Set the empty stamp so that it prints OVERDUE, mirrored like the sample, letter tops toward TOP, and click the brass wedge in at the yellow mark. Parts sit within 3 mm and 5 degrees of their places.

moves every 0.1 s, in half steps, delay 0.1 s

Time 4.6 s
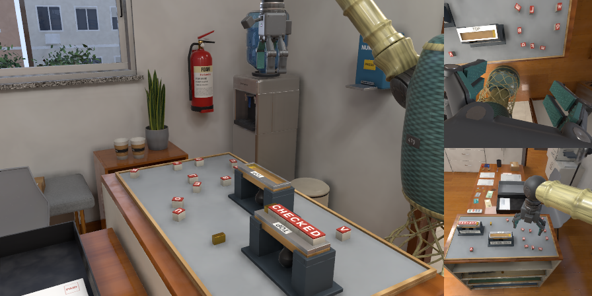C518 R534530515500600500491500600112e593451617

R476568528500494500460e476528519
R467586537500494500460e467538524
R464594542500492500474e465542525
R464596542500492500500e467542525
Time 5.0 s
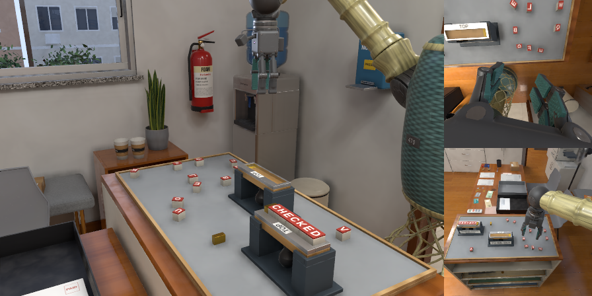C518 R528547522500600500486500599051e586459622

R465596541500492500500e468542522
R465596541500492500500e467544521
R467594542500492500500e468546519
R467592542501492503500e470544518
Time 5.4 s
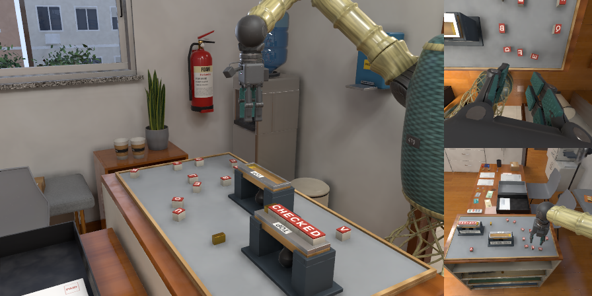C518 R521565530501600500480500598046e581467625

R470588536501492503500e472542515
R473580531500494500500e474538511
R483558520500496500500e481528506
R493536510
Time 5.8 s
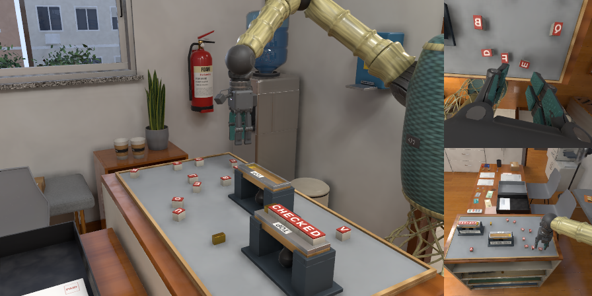C518 R514586538501600500475500597046e573477628

R499518502
R500508500
R500504500
R500502500
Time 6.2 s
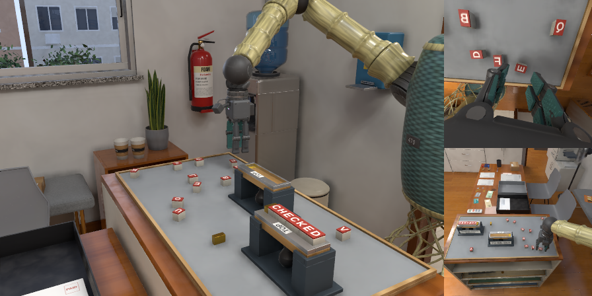C518 R513590539500600500474500597046e572478628

hold
R501500498
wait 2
R504506502500500500491
R507512504
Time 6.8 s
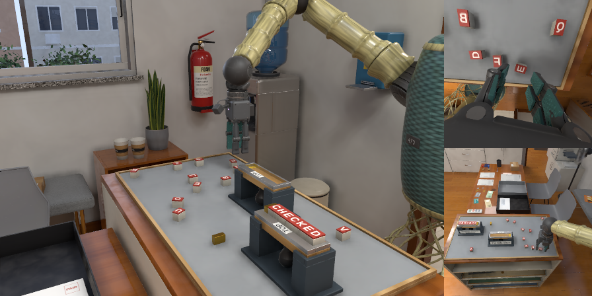C518 R513591539500600500474500597046e572478628

R509524505
R507532504
R502536501e487516500
R500532500e487516500
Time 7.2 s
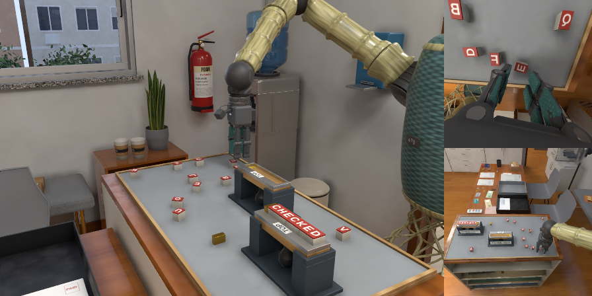C518 R515596540500600500474500597037e570480628

R501522498e490510497
R501510498
hold
R500500500
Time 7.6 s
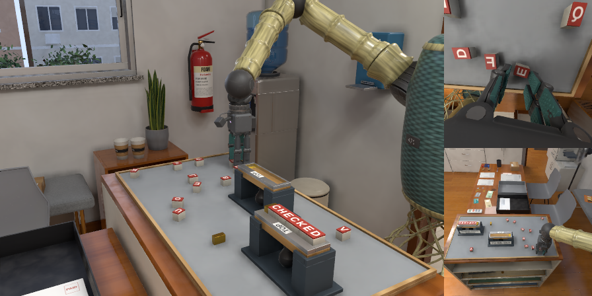C518 R515601540500600500474500597036e569482628

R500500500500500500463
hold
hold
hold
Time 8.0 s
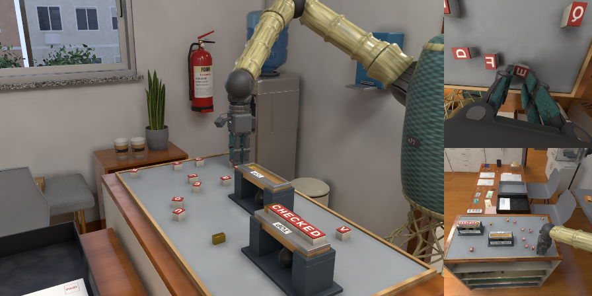C518 R514601540500600500474500597025e569482628

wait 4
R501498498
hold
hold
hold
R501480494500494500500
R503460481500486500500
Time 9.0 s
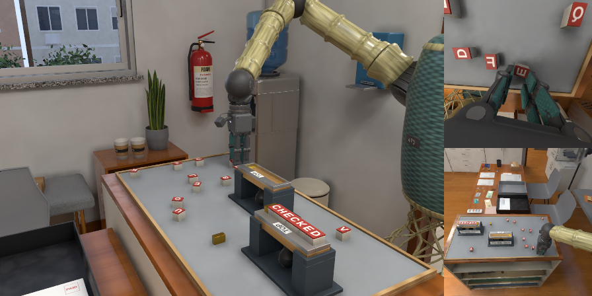C518 R515599540500600500473500596025e569481628

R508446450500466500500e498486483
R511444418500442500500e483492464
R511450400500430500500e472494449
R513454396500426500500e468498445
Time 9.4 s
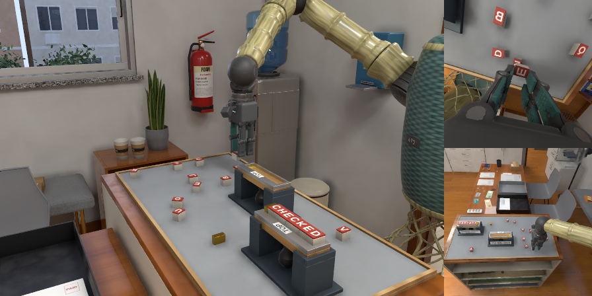C518 R516588524500600500439500579026e567479620

R515456397500426500500e468500445
R515456397500424500500e467504442
R515460397498424499500e466506440
R514464395498424499500e466508435
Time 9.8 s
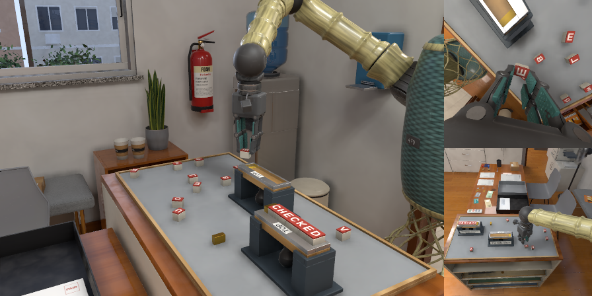C518 R520578502500600501406500533025e559479607

R514472395498424499500e464514430
R515478393500422500500e464518427
R514484399499426502500e465520428
R512492412497434501500e471522435
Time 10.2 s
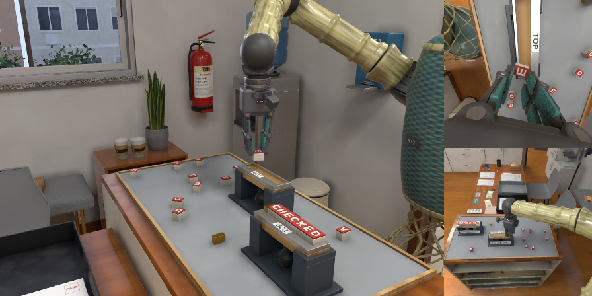C518 R523573479500600501403500476025e551482590

R509500439498456499500e478518455
R506508467498474499500
R502510488
R501510498
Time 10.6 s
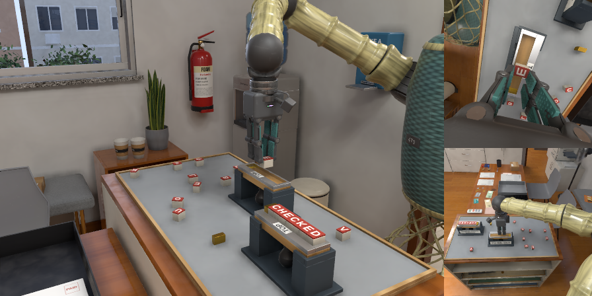C518 R524573470500600500411500454025e548485584

R500506500
R500504500
hold
hold
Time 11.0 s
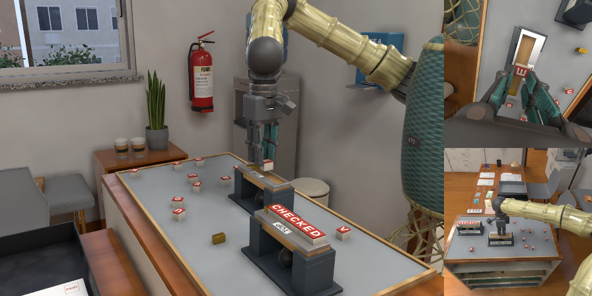C518 R524575470500600500411500454025e548486583

hold
R507500486
R517500473
R522500462502500501500
R520502461e496498464
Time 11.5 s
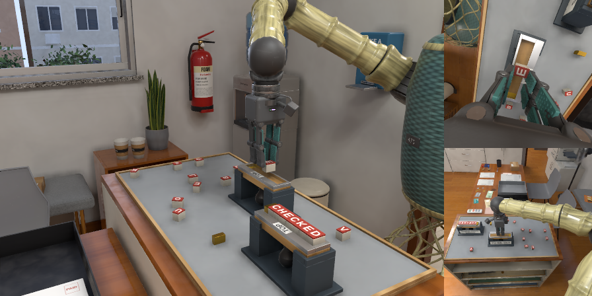C518 R526575466500600500411500454025e548484579

R516506470e496504473
R509508482e497504485
R505504494e498502495
R503504499
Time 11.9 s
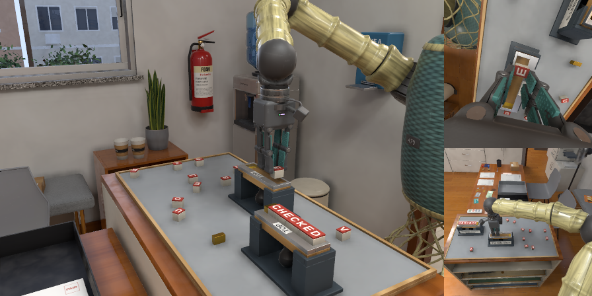C518 R529576461500600500411500454025e547485574

R500504500
hold
hold
hold
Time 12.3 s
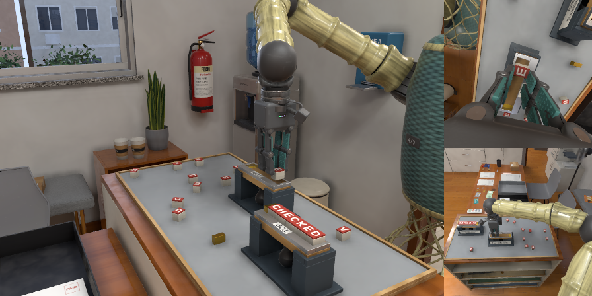C518 R529577461500600500411500454025e547485574

R501502498
R500506496500502500500
R501510494
R504512493
R505512494
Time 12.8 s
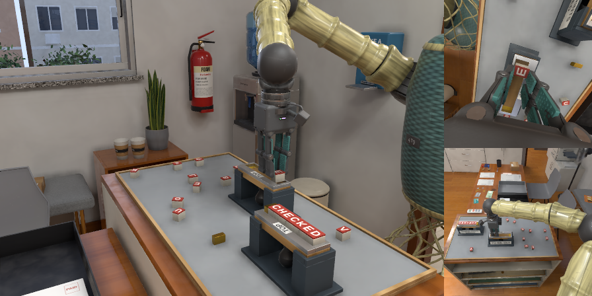C518 R529578460500600500411500455025e546485573

R504512493
R502506492
R503502495
hold
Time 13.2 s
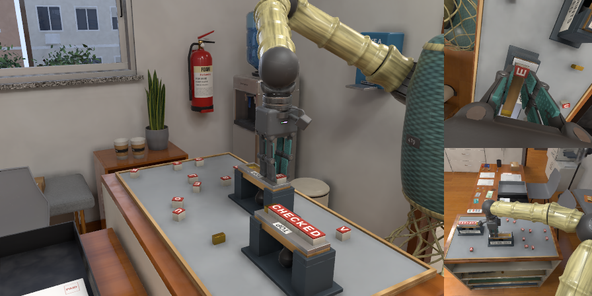C518 R530580459500600500411500455025e546486571

hold
hold
R500504500500500500512
hold
hold
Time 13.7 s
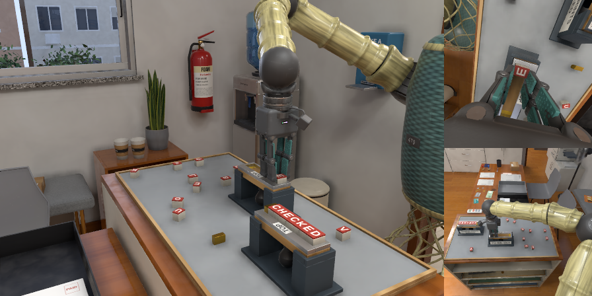C518 R530580459500600500411500455037e546486571

hold
R498488499499504502500
R491470500500512500500e506490505
R475466501500532500500e509486500
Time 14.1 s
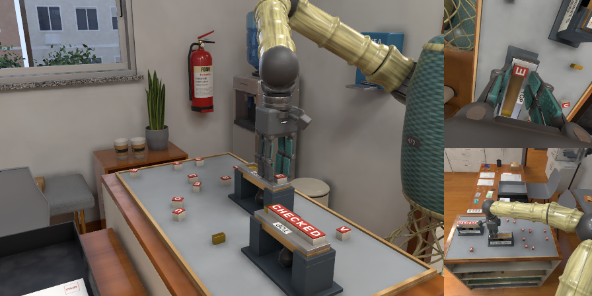C518 R529577458500600500409500459037e547485572

R452480497500560500500e510482489
R438496497500578500509e508482480
R434508497500584500500e507486474
R436514498500584500500e506490471
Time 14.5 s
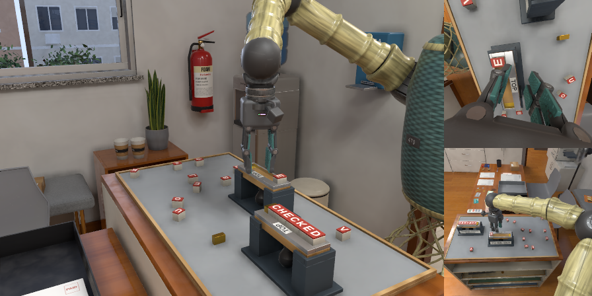C518 R519575458500600500400500503040e548482569

R435518500500584500500e503494468
R433520499499584502500e503494468
R434520497499584502500e501498462
R433520499501586503500e501500460
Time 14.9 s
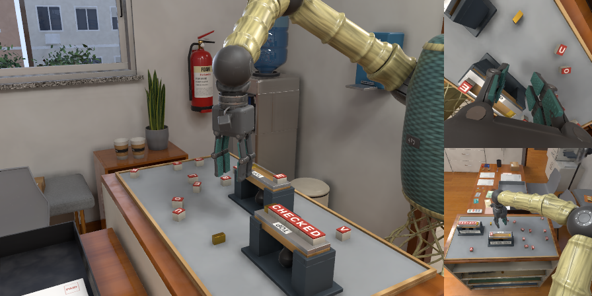C518 R504579458500600500422501562046e549481562

R436520498501584503500e501502460
R436520498499584502500e499506459
R436520498500584500500e498510456
R435520500500582500500e499512454
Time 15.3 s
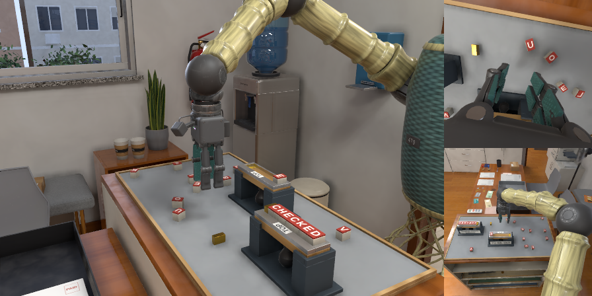C518 R488584458501600500483500599046e548483551

R433522499499584502500e497514453
R437520499501580503500e496518455
R442520499501574503500e495520457
R456524498499558502500
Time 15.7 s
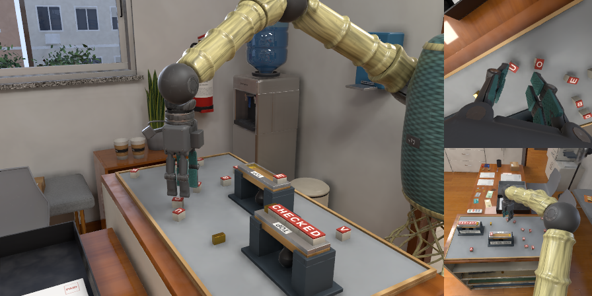C518 R475588458500600500536500593046e548486544

R472522497499536502500
R488516501499518502500
R497510501
R500506500
